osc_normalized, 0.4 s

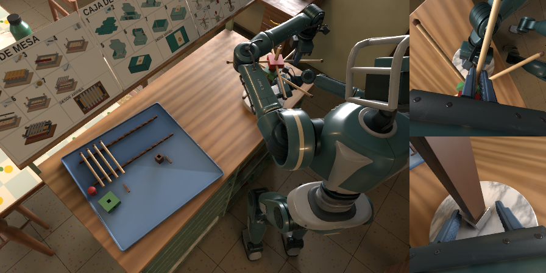R 497 119 860, 3 85 -52, 100 -4 0, 67. L 491 34 1072, 0 0 -100, -100 4 0, 9. Base. Camera -382 544 1916, 53 -10 -84, -11 -99 4

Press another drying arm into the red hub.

[0.000, 0.000, 0.000, 0.000, 0.000, 0.000, -0.21, 0.000, 0.003, 0.002, -0.001, -0.005, 0.001, 0.64, 0.000, 0.000, 0.000]
